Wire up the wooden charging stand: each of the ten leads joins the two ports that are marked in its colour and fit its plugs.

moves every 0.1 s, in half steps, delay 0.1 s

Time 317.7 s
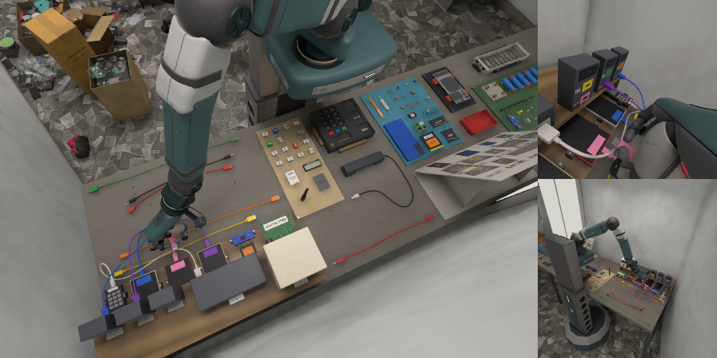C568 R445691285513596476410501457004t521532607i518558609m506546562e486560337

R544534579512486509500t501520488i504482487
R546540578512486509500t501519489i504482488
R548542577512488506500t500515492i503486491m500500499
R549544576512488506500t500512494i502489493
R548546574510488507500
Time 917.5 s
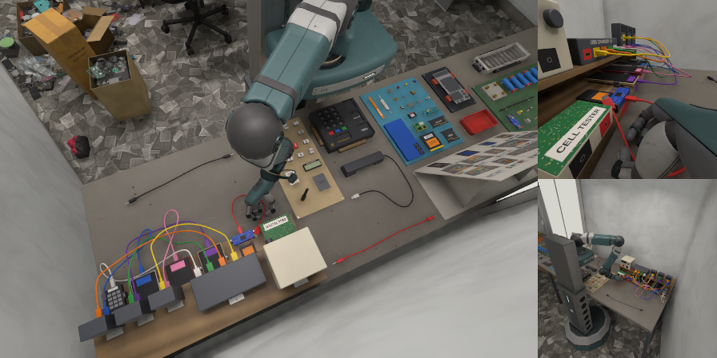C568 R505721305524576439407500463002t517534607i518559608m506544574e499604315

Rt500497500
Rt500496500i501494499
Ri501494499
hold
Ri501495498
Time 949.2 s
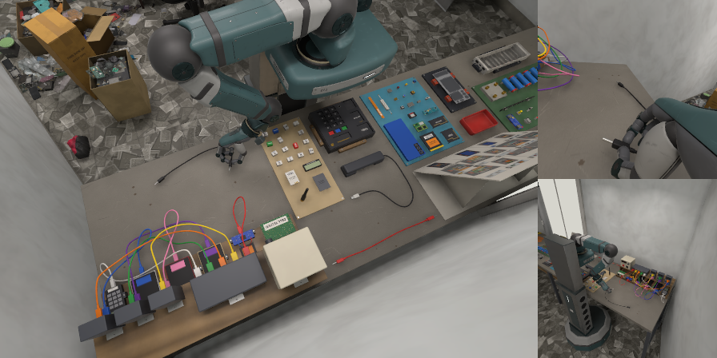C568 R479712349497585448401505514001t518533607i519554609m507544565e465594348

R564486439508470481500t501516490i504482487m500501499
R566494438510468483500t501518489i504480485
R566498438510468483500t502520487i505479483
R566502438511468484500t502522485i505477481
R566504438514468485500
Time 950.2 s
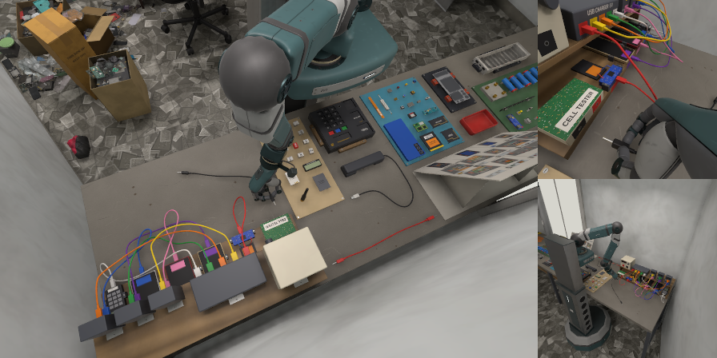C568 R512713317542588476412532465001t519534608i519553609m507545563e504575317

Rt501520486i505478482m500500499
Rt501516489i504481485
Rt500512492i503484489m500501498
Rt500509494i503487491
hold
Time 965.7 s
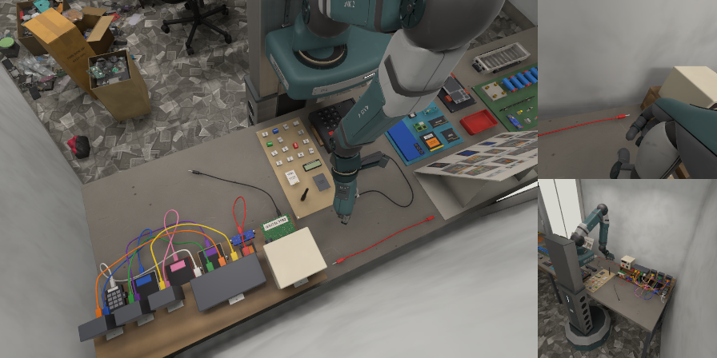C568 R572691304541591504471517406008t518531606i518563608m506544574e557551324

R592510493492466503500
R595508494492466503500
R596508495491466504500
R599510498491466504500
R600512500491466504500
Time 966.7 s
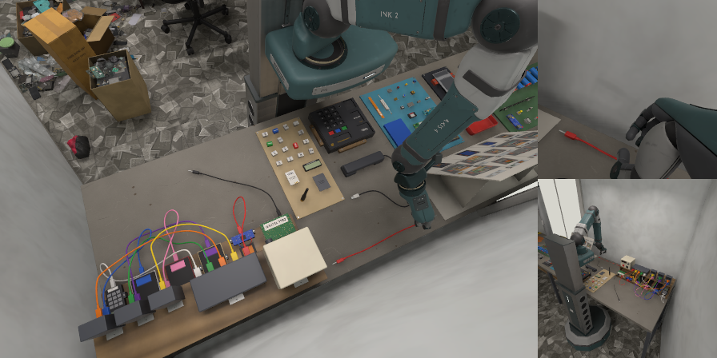C568 R621696303528595510531501405008t518531606i518563608m506544574e586560334

R536502505497490500500
hold
R501500502
R498500501500500500500
R503504500t500499500i500501500
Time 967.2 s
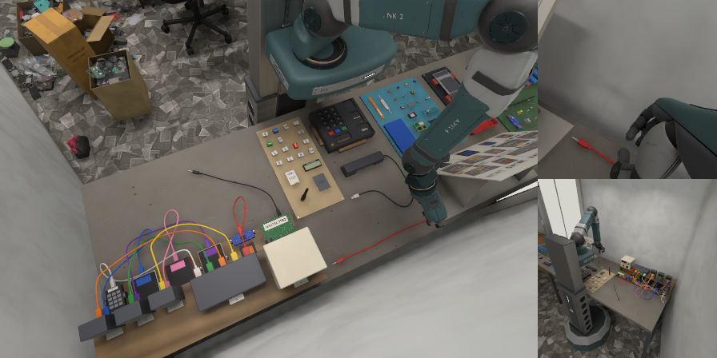C568 R626697304527596510536500407008t518531606i518563608m506544574e588560335

R516518501500500497500
R531536502502502493500
R544550502503502490500
R551558504503502490500
R549560506504502489500
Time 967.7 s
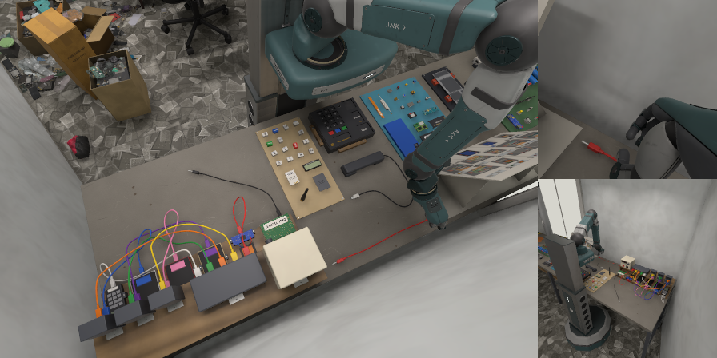C568 R635707305533594512534500406009t518530606i518564608m506544574e595572334

R545558504503504490500
R531552502501502492500
R520546503501502494500
R510536500
R503526500
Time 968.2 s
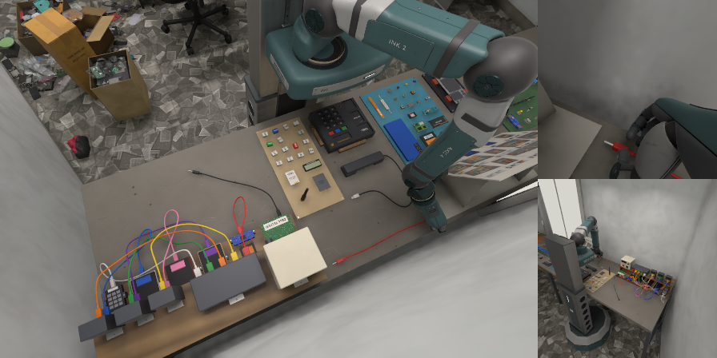C568 R643721305538591513533500405009t518530606i518564608m506544574e600587334

R500514500
hold
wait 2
Rt500505500i501495500
hold
Ri501495500
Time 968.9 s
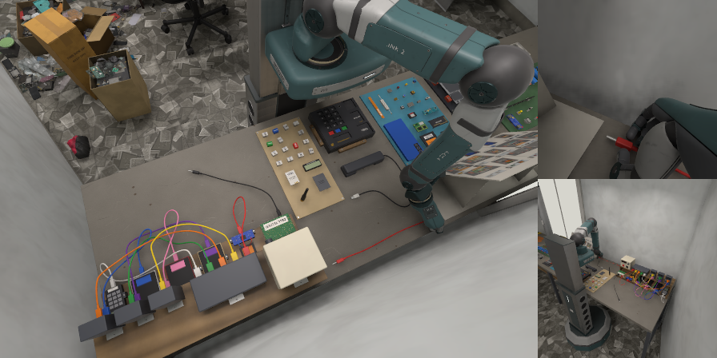C568 R643722305539591513533500405006t518532606i518562608m506544574e601589333

Ri500495500
Ri500495500
Rt500497500i500497500
Rt500499499i500499498
Rt500502498i500498497m500500497
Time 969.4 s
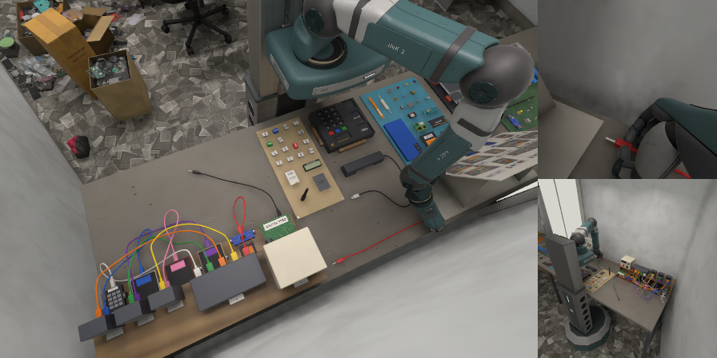C568 R643722305539591513533500405002t518533606i519557609m506544574e601589333

Rt501505497i501497497
Rm500500497
Rt501505499i501495499m500500497
Rt500504499m500500497
Rm500500497
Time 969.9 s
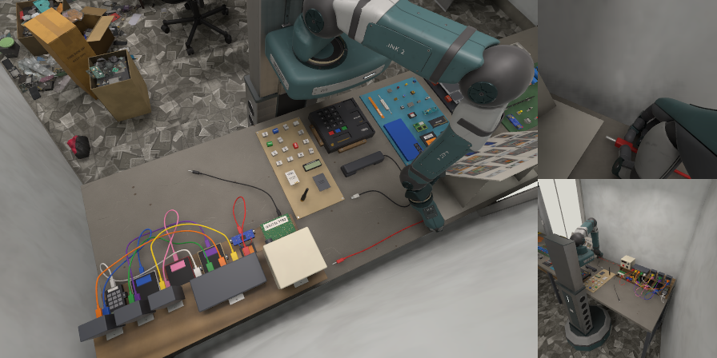C568 R643722305539591513533500405000t518535605i519556607m506544570e601589333

Rt500506498i501494497m500500497
Rm500500497
hold
R498496504m500500497
R496492508
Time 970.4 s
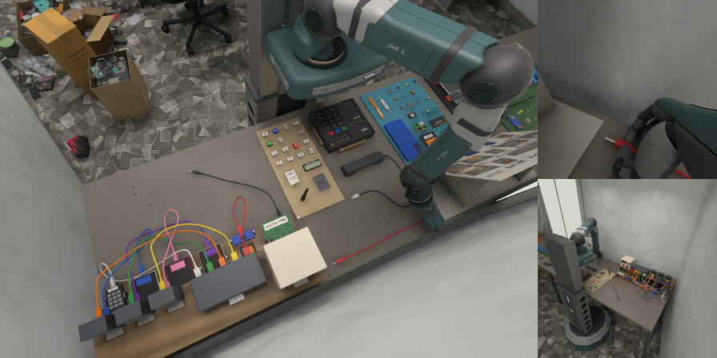C568 R643722305539591513533500405000t518535606i519556608m506544566e601588334

R494494515500498500500
R492502519m500501498
R494506515502502496500
R498506507504510489500
R500504503503510488500
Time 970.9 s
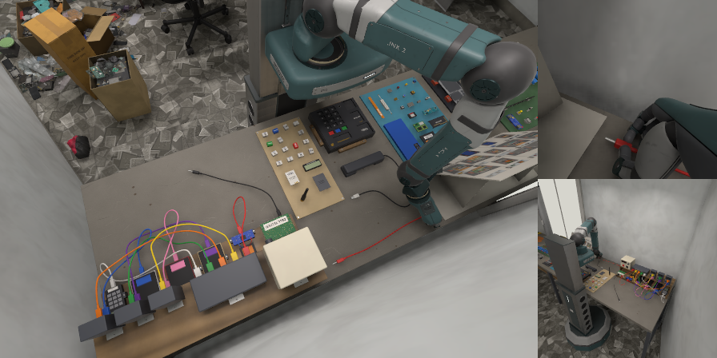C568 R642722309541590513532500405000t518535606i519556608m506545563e601589334

R498502501502506493500
hold
R500500500
hold
Rt501511495i502489494m500500502
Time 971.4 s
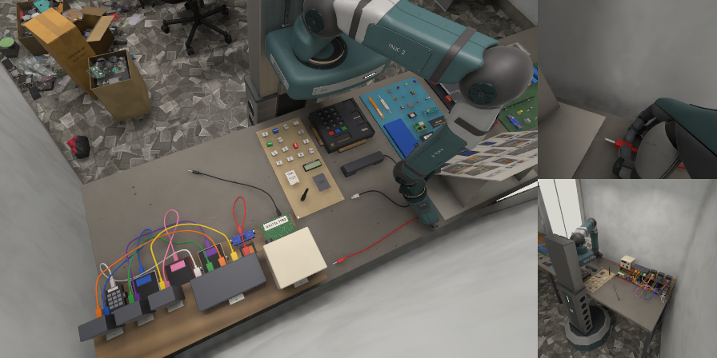C568 R642722309545588513528500404000t518535606i519556608m506545562e601590334

Rt502518489i503483488
R500492500504500505500t503522486i503479485
R500476500511500512500m500500499
R497454500516500518500i503479484
R491436502520500523500t504522485
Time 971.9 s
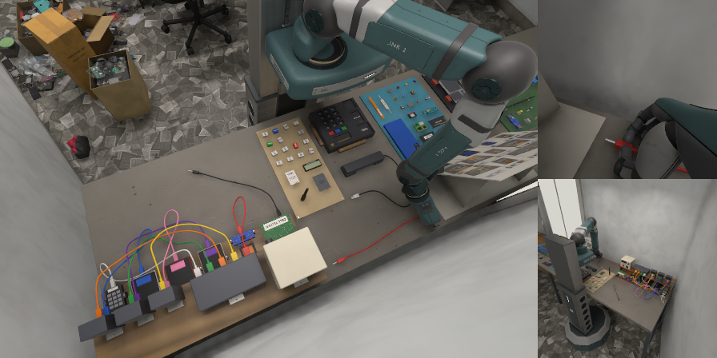C568 R641719309540590518527507404000t516536606i519556609m506545564e600581335

R478424507520502523500
R464414512516504518500
R467430512511502512500
R483466508
R497492502
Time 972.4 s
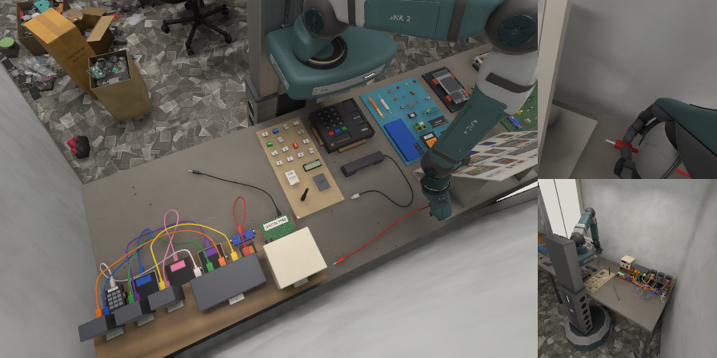C568 R634700312527592529523524406000t516536606i519556609m506545563e593561339

hold
hold
R499500498500500500500
R494492499
R486478501501502502500
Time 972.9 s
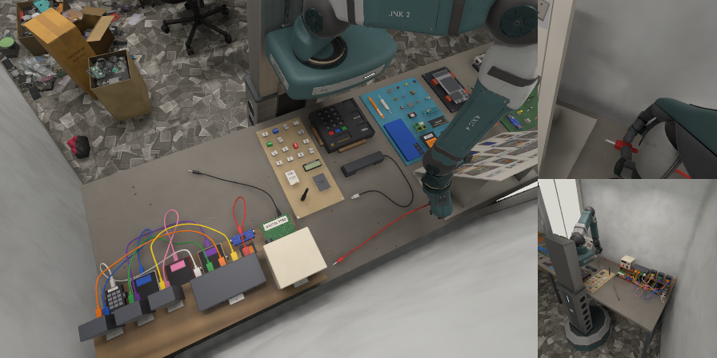C568 R634700312526592530523524406000t516536606i519556609m506545563e593560339

R475464504502504503500
R469454506502504503500
R458444501502508503500
R447430492505512504500
R436422485508514507500
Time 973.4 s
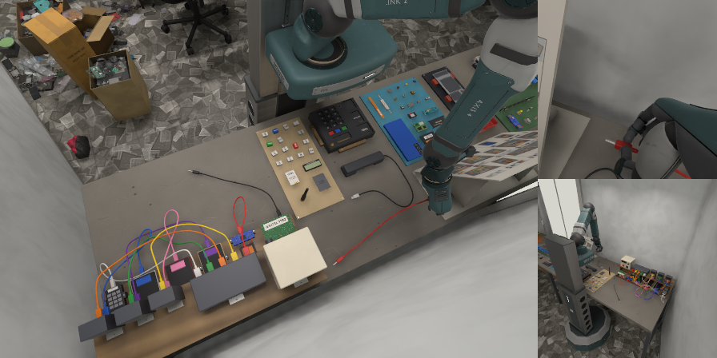C568 R626688312526592530518527405000t516536606i519556609m506545563e583547343

R433420478508516507500t506522485i505478483
R434422472508516507500
R433426470508516507500
R430426470508518507500
R429424468509518506500
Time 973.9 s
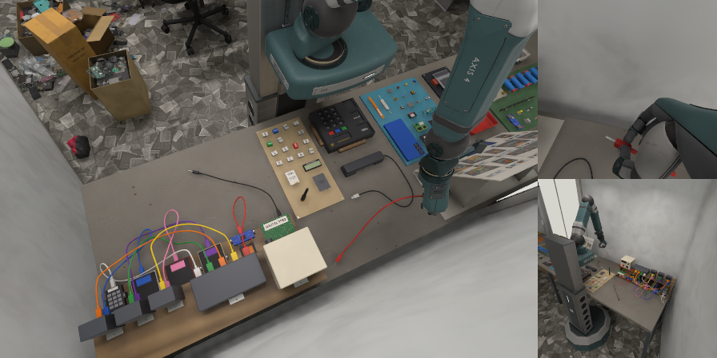C568 R608667306526591532501533406000t519535607i519555609m506545563e565531351

R430424470509518506500
R430424473509520506500
R429422478509518506500
R429420486509518506500
R429418496511516504500
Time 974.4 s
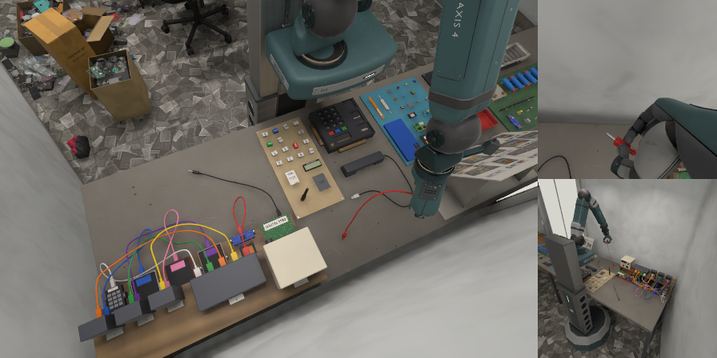C568 R590646300528589535483540410000t520535607i519555609m506545563e550521364

R430418503511516504500
R432418509511516504500
R431418512511516504500
R430420513511516504500
R426424515511518504500
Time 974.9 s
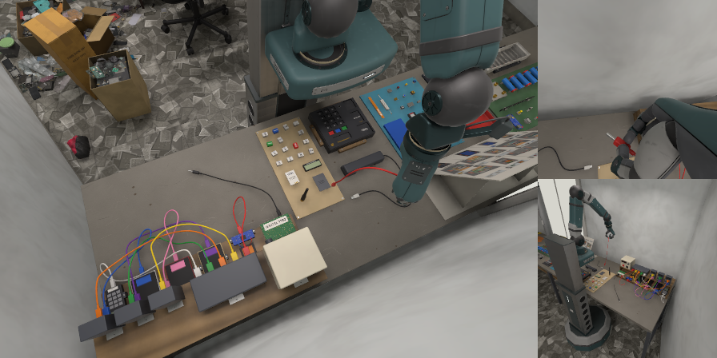C568 R572624303531587538468547418000t520535607i519555609m506545563e541516381

R419436518510522503500
R408452524507526502500t501523484i505479483
R402472529506530501500
R397488532503532500500
R394498532501534502500
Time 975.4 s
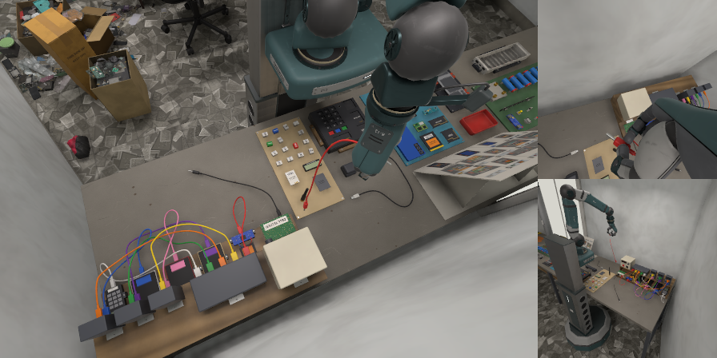C568 R549611309539585535449551431000t520535607i519555609m506545563e538516396

R394500535500536500500
R396502535500536500500
R396506535500536500500
R399510536500536500500
R400516537498536501500
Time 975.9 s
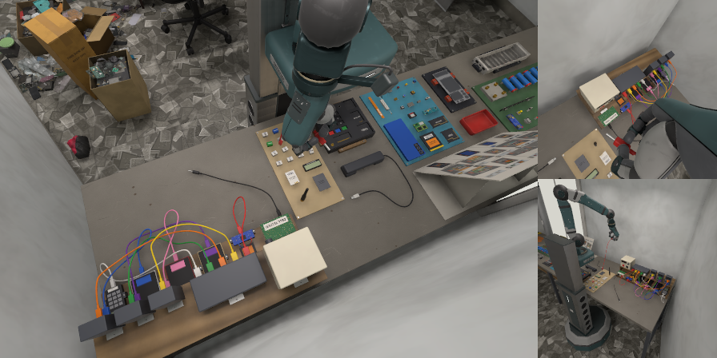C568 R524611318548585519429551452000t520535607i519555609m506545563e543517402

R402526539497536502500
R402536543497536502500
R406544545495536504500
R409554546494534505500
R421566542495528506500
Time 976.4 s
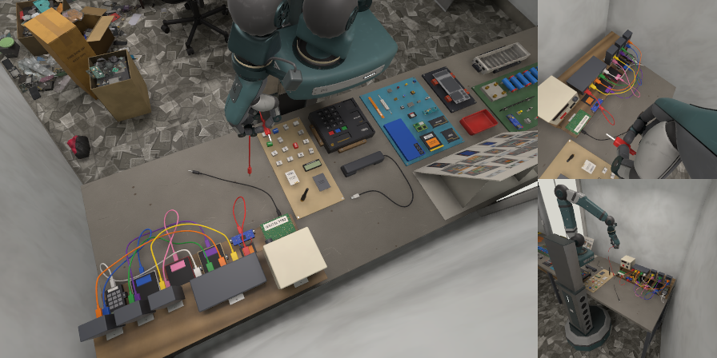C568 R500620327550587500416549477000t520535607i519555609m506545563e544516397

R440582533493520508500
R456590511492512509500
R464588482490502510500
R473586458492496509500t500523484
R485586444492492509500
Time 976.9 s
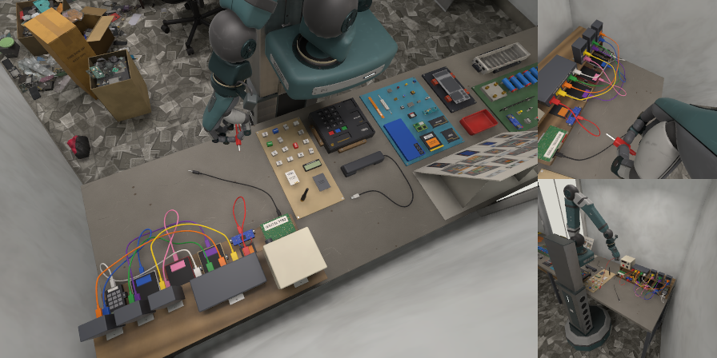C568 R488642328544589488411542484000t520535607i519555609m506545563e528517380

R501586442490490507500
R519588446490488507500
R537586452489490506500
R551584462490494503500
R562582473490496500500
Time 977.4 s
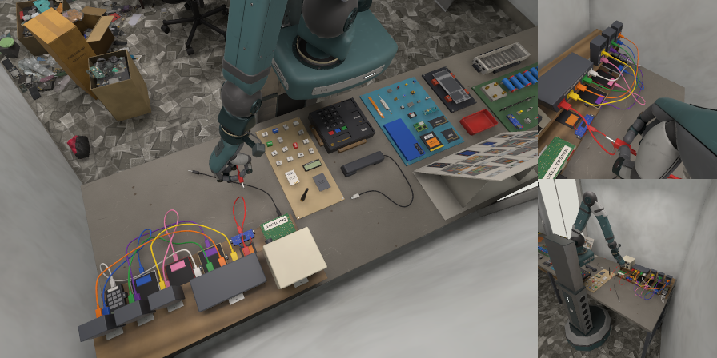C568 R492665314541590485411536473000t518535607i519555609m506545563e513527356

R572578486492498496500
R575572486492500493500
R571568474492502493500
R563562458494500492500
R558552444495496494500
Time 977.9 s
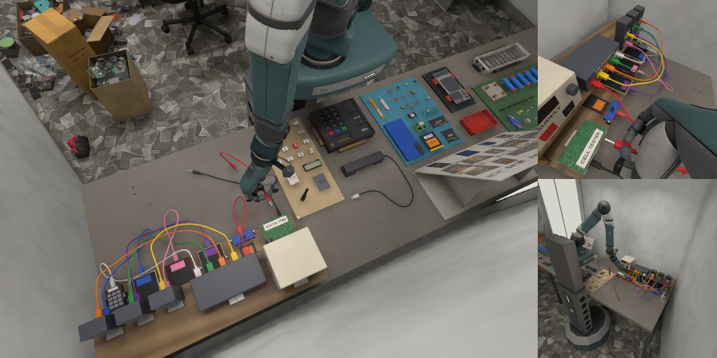C568 R510685308545587479413538470000t517535607i519555609m506545563e513543333

R549538438496494495500
R538526441498492497500
R523516458499492498500
R511506482
hold
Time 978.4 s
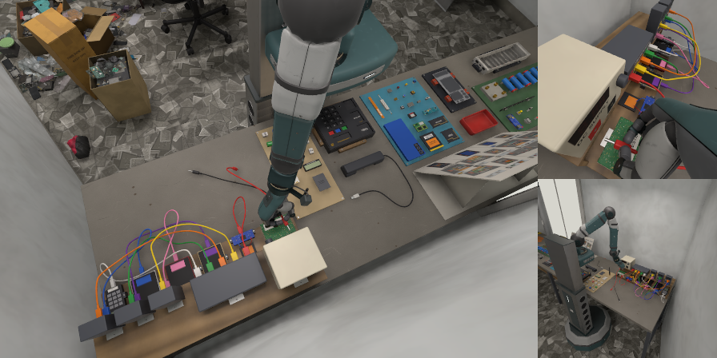C568 R520693295549585481416541464000t517535607i519555609m506545563e519550325

R500498500
hold
hold
hold
hold
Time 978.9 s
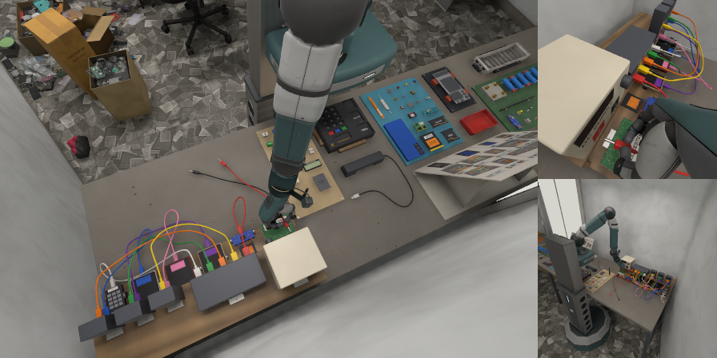C568 R520693294549585481416541464000t517535607i519555609m506545563e519550325

hold
hold
R499500496503504498500
R501498492505508494500
R503498490507510492500
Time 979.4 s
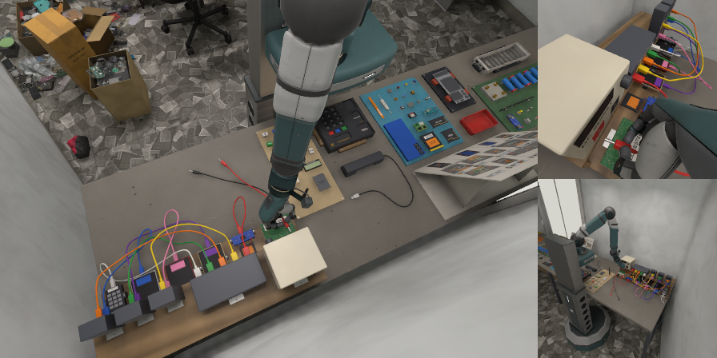C568 R520693294550584481416542466000t517535607i519555609m506545563e519550325

R501498492508510494500
R500498493506508495500
R501498494505506496500
R500500497503504498500
hold
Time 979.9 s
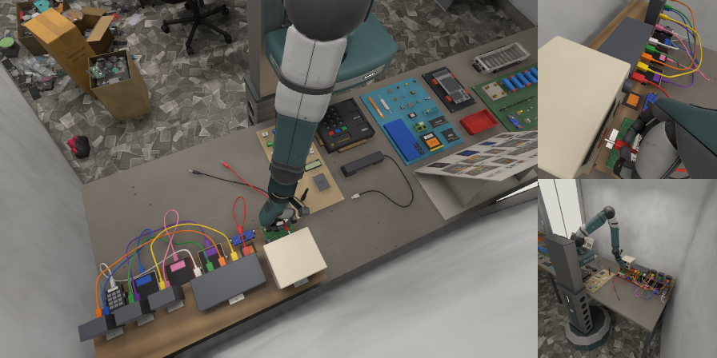C568 R520693292553583481416548475000t517535607i519555609m506545563e520549325

hold
R500500500
hold
R502500499504500499500
R502500496508500497500
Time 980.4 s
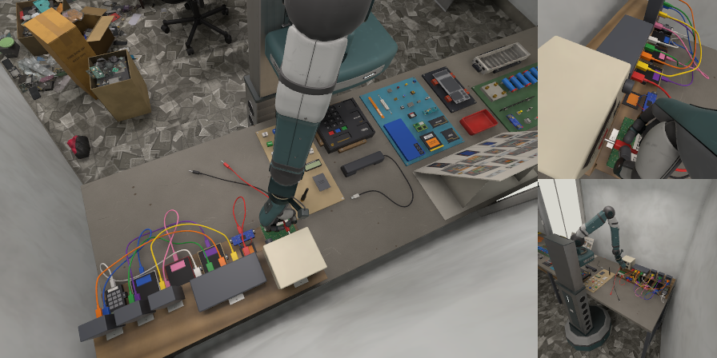C568 R520693292553583482416549476000t517535607i519555609m506545563e520549325

hold
R502500496
R502500496
R502500496
hold
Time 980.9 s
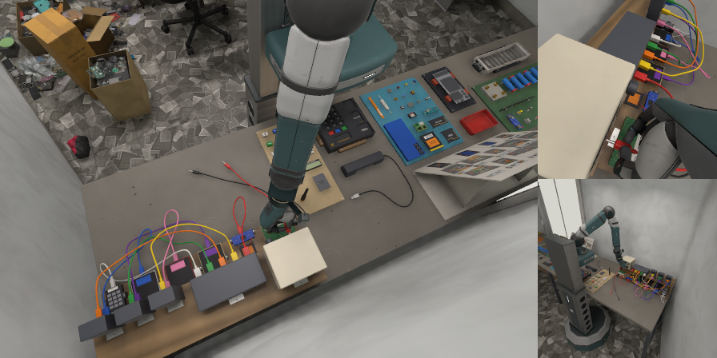C568 R521693291554583484417550477000t517535607i519555609m506545563e521549325

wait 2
R500500497
R502500493
R504500492
R503500490
R504500489
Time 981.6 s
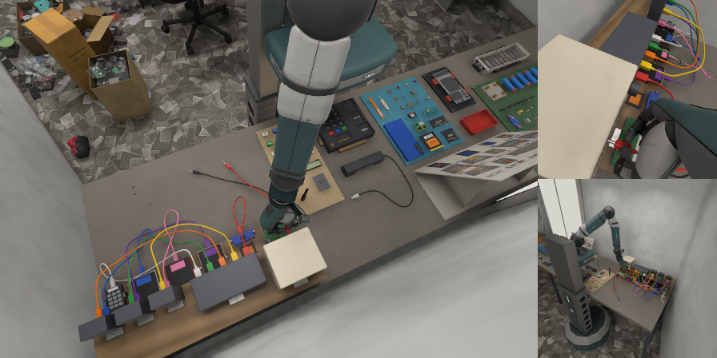C568 R521693290554583484417550477000t516536607i519556609m506545563e521549325

R504500489
R504500492
hold
hold
R501500494500500500500
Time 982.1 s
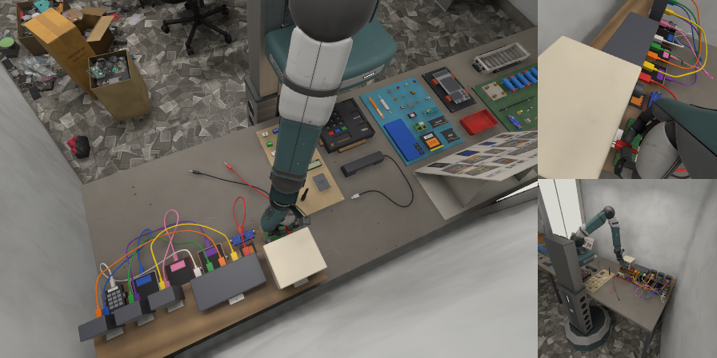C568 R522693289554582484417550477000t516536607i519556609m506545563e522550325

hold
Rt505522485i505478482
R502500493
R504500492
R503500490
